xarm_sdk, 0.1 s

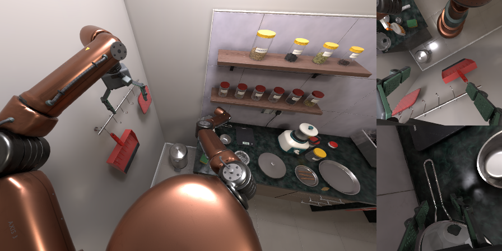R 500 -767 61, 4 -35 -94, -66 70 -29, 62. L 558 -70 660, 0 0 -100, 0 100 0, 138. Camera 45 -43 1076, 50 -35 -79, -57 -82 0
right.set_servo_cartesian([499.9, -766.7, 60.6, -162.9, -11.4, -140.2])
right.set_gripper_position(382)
left.set_servo_cartesian([558.2, -70.3, 660.1, -180.0, -0.1, -180.0])
left.set_gripper_position(850)

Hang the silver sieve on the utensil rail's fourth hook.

right.set_servo_cartesian([499.8, -766.7, 60.0, -162.8, -11.3, -140.1])
right.set_gripper_position(136)
left.set_servo_cartesian([558.2, -70.3, 660.0, -180.0, -0.1, -180.0])
